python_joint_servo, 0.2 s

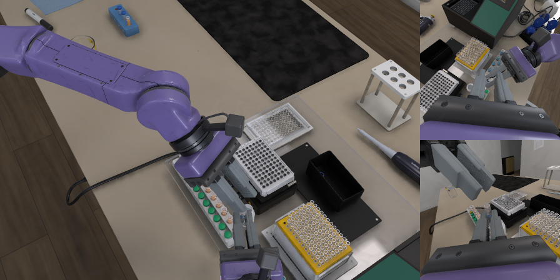R joints 74 55 96 106 138 14 -67, 581 -42 130, 46 87 -18, 88 -47 0, 10. L joints 114 30 75 90 106 51 -25, 581 -34 197, 29 -63 -72, -91 -42 0, 22. Torso joints 576. Camera 361 -298 806, 31 52 -80, 85 -53 -1
right.servo_j([1.285, 0.954, 1.673, 1.851, 2.401, 0.243, -1.171])
right.gripper.move(0.010)
left.servo_j([1.989, 0.517, 1.306, 1.573, 1.841, 0.891, -0.441])
left.gripper.move(0.022)
torso.move(0.576)

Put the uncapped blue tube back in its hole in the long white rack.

right.gripper.move(0.006)
left.servo_j([1.963, 0.509, 1.295, 1.575, 1.828, 0.857, -0.426])
